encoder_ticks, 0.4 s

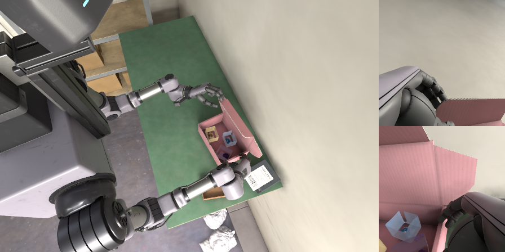R joints 3 -5 93 27 -57 12, 511 -126 97, 2 63 -78, 99 -11 -6, 64, tips 15 7 124, 24 87 126, 5 86 125, -11 40 66, -27 38 60. L joints 2 11 95 118 -42 -73, 538 106 262, 50 -81 -30, -51 0 -86, 31, tips 16 -26 124, 23 -73 125, 5 -71 126, -11 -40 63, -27 -39 57. Torso joints 634. Base. Camera 219 -311 1057, 17 41 -90, 90 -44 -3
2081,1996,3109,2353,1396,2189,64,15,7,124,24,87,126,5,86,125,-11,40,66,-27,38,60,2067,2177,3126,3395,1574,1215,31,16,-26,124,23,-73,125,5,-71,126,-11,-40,63,-27,-39,57,634,0,0,2048

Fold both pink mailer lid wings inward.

2074,1995,3098,2357,1425,2166,49,5,23,123,24,87,126,5,86,125,-11,40,67,-27,38,59,2082,2299,3118,3490,1469,1111,31,16,-25,124,23,-71,126,5,-70,125,-11,-40,65,-27,-38,59,633,0,0,2048
